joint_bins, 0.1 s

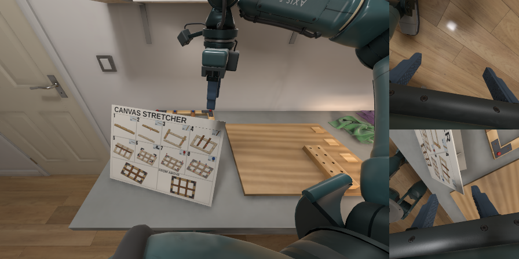R joints 128 45 -100 103 -60 100 4, 407 -192 1176, 1 0 -100, 81 -58 0, 60. L joints -15 31 -54 40 -145 8 -154, 21 369 402, 1 -1 -100, -1 100 -1, 110. Torso joints 403. Base. Head -20 39. Camera 110 -30 1342, 73 -27 -63, -34 -94 0

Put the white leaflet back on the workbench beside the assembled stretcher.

129 134 128 131 128 130 126 139 128 128 128 128 128 128 128 255 128 128 128 128 128 128
